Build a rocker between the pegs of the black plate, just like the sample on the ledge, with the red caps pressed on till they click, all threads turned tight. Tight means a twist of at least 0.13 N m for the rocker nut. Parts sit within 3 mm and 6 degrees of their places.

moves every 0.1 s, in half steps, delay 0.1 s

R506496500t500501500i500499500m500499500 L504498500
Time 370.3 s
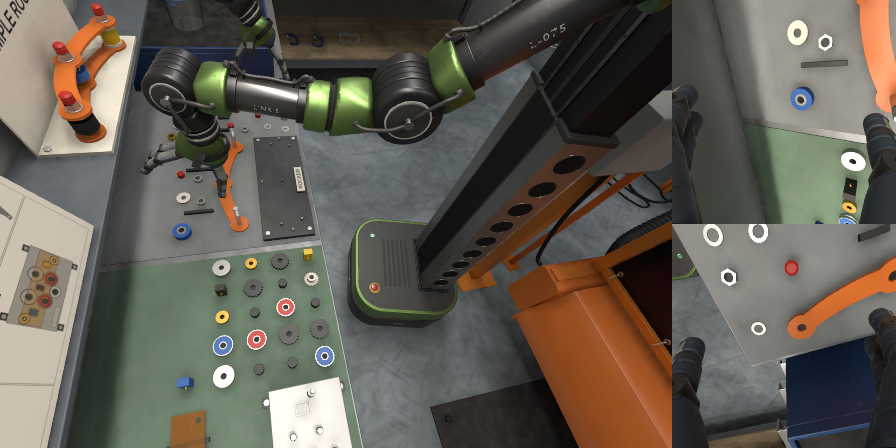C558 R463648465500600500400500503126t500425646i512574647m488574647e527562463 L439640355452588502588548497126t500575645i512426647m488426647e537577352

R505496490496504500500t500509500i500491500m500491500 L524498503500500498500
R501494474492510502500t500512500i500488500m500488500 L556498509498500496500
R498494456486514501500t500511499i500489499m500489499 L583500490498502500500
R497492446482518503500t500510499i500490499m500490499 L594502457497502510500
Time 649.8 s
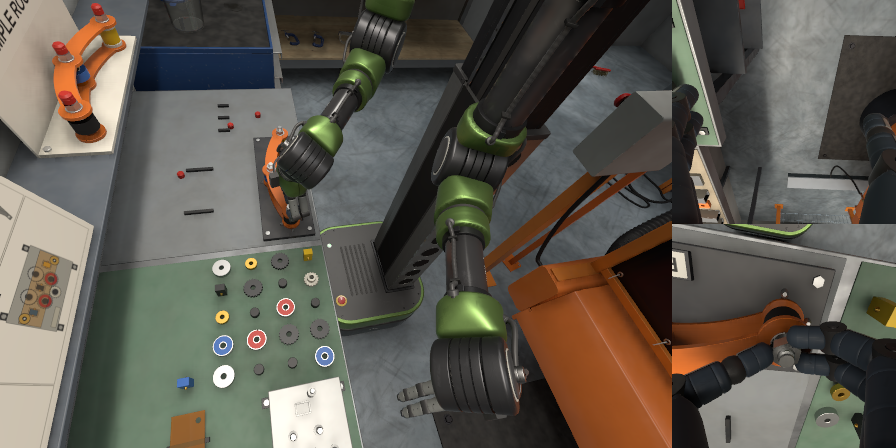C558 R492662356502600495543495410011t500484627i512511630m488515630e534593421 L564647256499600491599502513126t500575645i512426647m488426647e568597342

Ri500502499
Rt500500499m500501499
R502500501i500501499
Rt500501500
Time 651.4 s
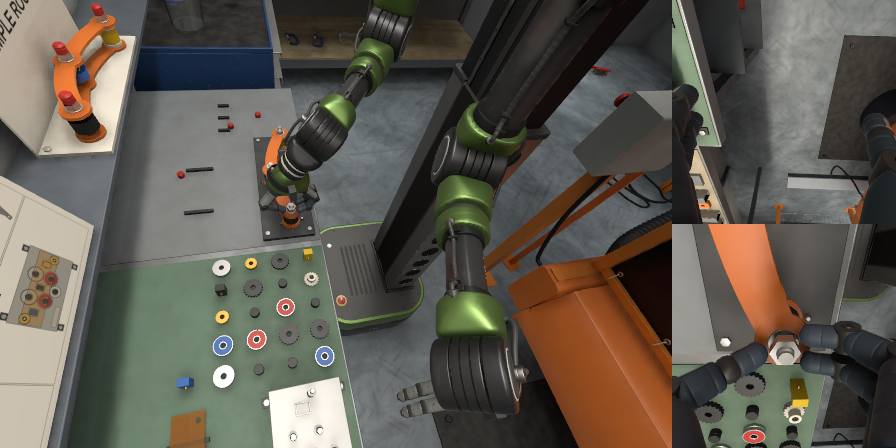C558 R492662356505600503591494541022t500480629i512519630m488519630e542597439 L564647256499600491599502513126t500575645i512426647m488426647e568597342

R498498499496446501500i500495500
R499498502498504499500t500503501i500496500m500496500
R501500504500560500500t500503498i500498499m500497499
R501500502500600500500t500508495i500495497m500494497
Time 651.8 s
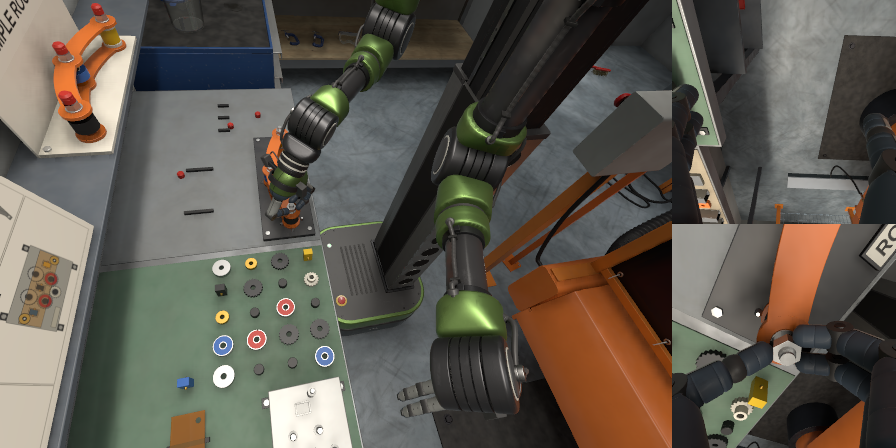C558 R492662356504600504568495573013t500484629i512514630m488515631e543597442 L564646256499600491599502513126t500575645i512426647m488426647e568597342

R501500502500620500500
R501498502499626502500t500509495i500494497m500494497
R501498502499628502500
R503498503501628502500t500509495i500493497m500494497
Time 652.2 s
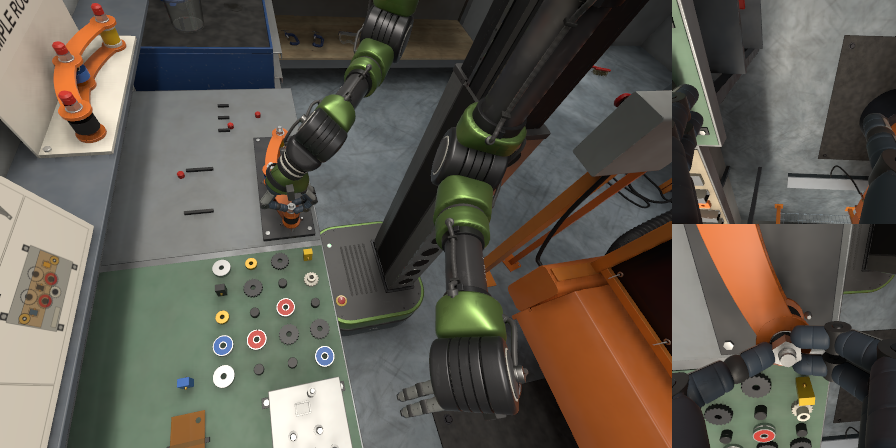C558 R492662356506600501597494525010t500486628i512513629m488513629e541597437 L564647256499600491599502513126t500575645i512426647m488426647e568597342

R503498503502630501500t500508496i500494498m500494498
R503498503502628501500m500495498
R503496503502628501500t500507496i500495498
R503496503502610501500t500504498i500497499m500497499
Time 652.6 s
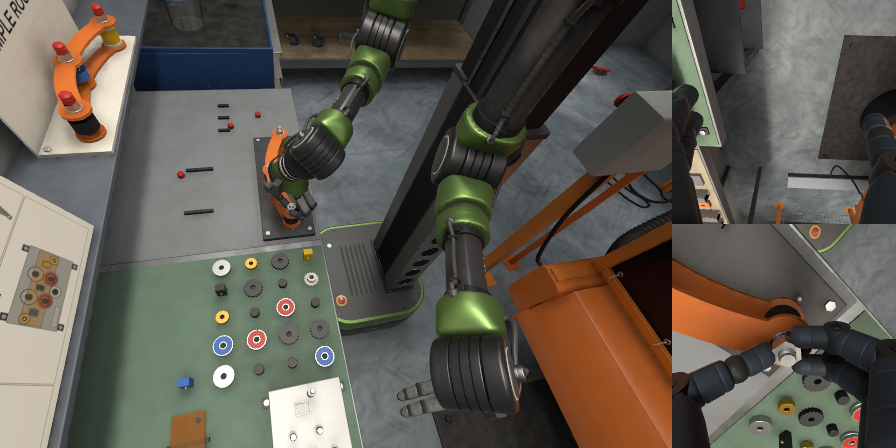C558 R492663356505600496585494448009t500486628i512513629m488512629e537595427 L564646256499600491599502513126t500575645i512426647m488426647e568597342

Rt500501500i500499500m500499500
R502498501502504499500t500499500i500501500m500501500
R502498501501442498500t500498499i500502499m500503499
R500498500501400498500t500497499i500504499m500504499
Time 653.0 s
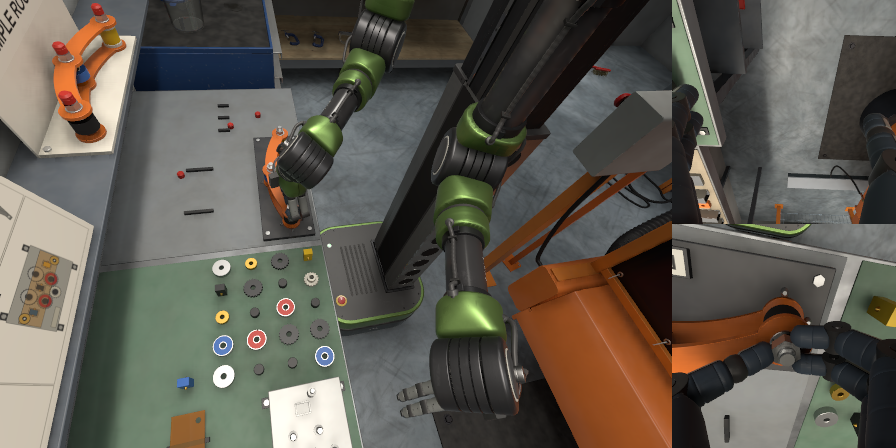C558 R492662356502600495545495411011t500485629i512513630m488513630e534593421 L564647256499600491599502513126t500575645i512426647m488426647e568597342

R501498502500380500500t500497499
R501498502499374502500m500503500
R501500502499372502500m500501500
R500500500499372502500t500500501i500502501m500502501
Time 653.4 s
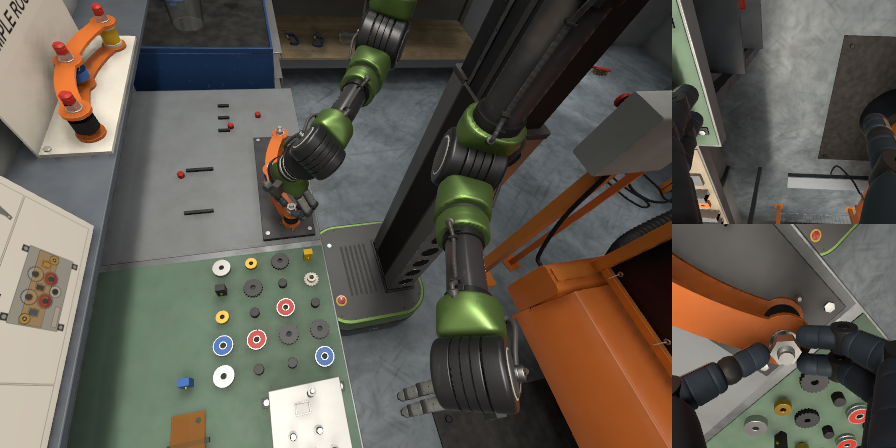C558 R492662356506600498591494459019t500481628i512517629m488516629e538595429 L564646256499600491599502513126t500575645i512426647m488426647e568597342

R500500500498372501500t500499501m500502501
R502498501498374499500i500501501m500501501
R501498502498376499500t500501500i500498500m500498500
R502498501498392501500t500504501i500496501m500496501
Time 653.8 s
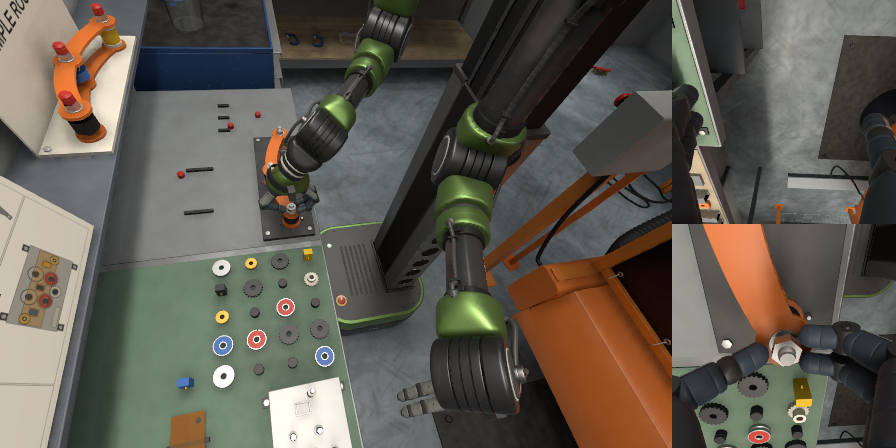C558 R492662356506600503592494538021t500480628i512519630m488518630e542597438 L564647256499600491599502513126t500575645i512426647m488426647e568597342

Ri500496501m500496501
R499498502498492501500t500504501i500496501m500496501
R501500504498550499500t500501499i500498499m500499499
R501500504498592499500t500504497i500496497m500497497
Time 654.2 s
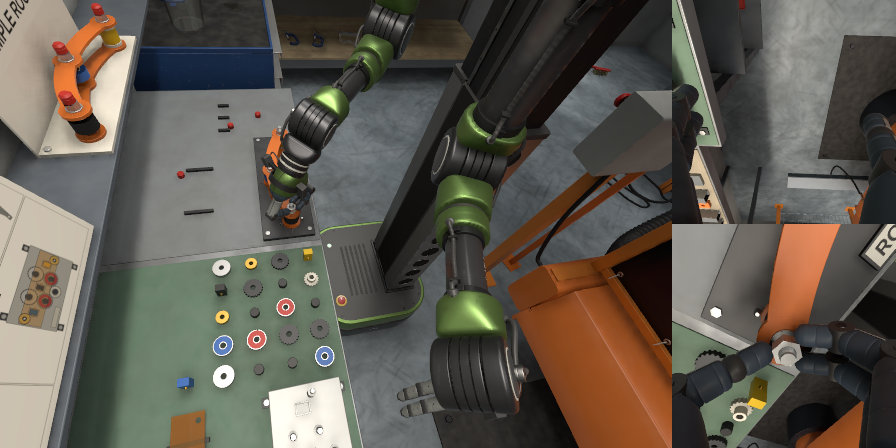C558 R492662356503600504567495574014t500484630i512516631m488514631e543597442 L564646256499600491599502513126t500575645i512426647m488426647e568597342

R501500502500616500500t500505496i500496497m500496497
R501498502499626502500
R501498502501628502500t500507496i500496498m500496498
R501498502501628502500t500508495i500494497m500495498
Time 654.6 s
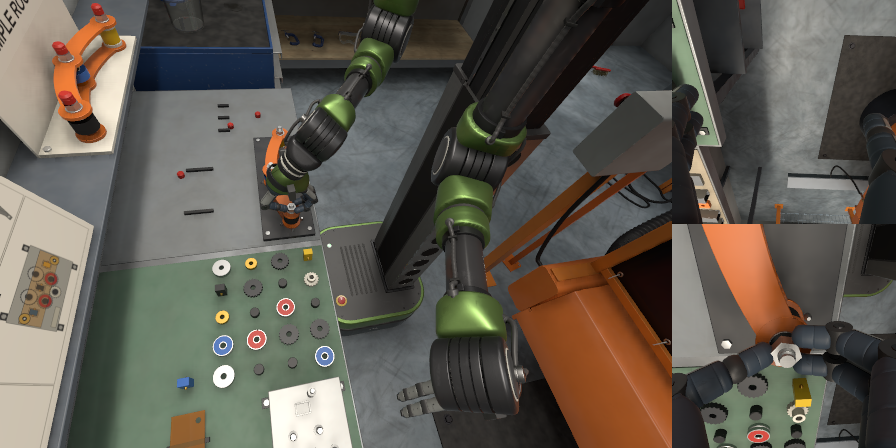C558 R492663356506600501596494529012t500485628i512514630m488513629e541597437 L564647256499600491599502513126t500575645i512426647m488426647e568597342

R501496502502628501500t500509495
R503496503500628500500t500509495i500492497m500494498
R503496503502628501500
R504496501502616501500t500506497i500495498m500496498
